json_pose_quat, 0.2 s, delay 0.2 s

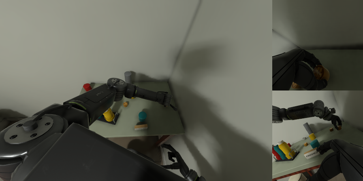R 198 -89 102, -17 92 -34, 98 18 0, 77, tips 13 -6 105, 20 84 105, 5 84 105, -8 34 55, -18 32 50. L 551 -50 46, 1 1 -100, -97 24 -1, 29, tips 13 -17 104, 20 -59 105, 5 -60 105, -8 -34 50, -18 -33 45. Base. Head 23 52. Camera 122 27 676, 57 24 -78, 39 -92 0
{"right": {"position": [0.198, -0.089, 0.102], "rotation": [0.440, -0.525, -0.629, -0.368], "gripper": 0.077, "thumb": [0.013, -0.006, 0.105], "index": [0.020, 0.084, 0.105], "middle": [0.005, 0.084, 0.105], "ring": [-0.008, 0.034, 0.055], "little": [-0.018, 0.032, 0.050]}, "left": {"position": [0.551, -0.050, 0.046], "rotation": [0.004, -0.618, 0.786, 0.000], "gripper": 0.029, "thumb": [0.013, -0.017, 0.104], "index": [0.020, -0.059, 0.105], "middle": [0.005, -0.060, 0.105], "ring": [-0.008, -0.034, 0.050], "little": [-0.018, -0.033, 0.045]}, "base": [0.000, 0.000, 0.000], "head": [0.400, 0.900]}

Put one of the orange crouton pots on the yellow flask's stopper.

{"right": {"position": [0.198, -0.088, 0.102], "rotation": [0.439, -0.526, -0.629, -0.367], "thumb": [0.013, -0.006, 0.104], "ring": [-0.008, 0.034, 0.054]}, "left": {"position": [0.486, 0.043, 0.092], "rotation": [-0.001, -0.508, 0.862, 0.000], "gripper": 0.015, "thumb": [0.014, -0.029, 0.102], "index": [0.019, -0.053, 0.104], "middle": [0.005, -0.054, 0.103], "ring": [-0.008, -0.034, 0.049], "little": [-0.018, -0.035, 0.043]}}
